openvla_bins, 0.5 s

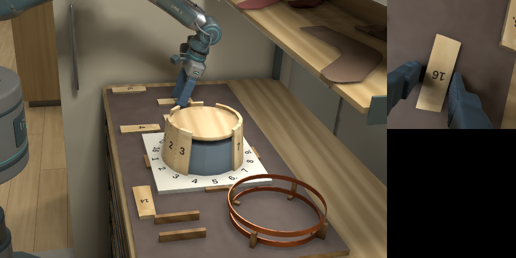R -55 -115 1660, -41 78 47, -22 -58 78, 48. Base. Camera 701, 5 -89 -46

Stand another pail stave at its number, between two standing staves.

129 132 128 127 129 127 76 128 128 128
